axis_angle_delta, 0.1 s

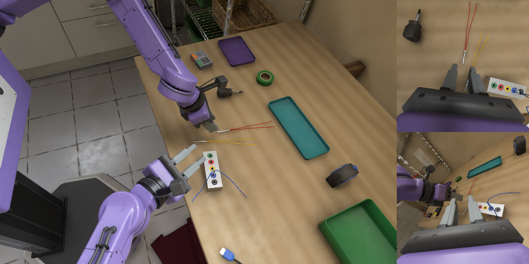R 518 -104 136, 76 60 -26, 47 -78 -42, 26. L 596 30 60, 45 0 -90, 0 -100 0, 28. Camera 458 -369 676, 13 52 -85, 98 -20 3

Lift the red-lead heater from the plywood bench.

right position: 0.0 0.0 0.0
left position: 0.0 0.0 0.0
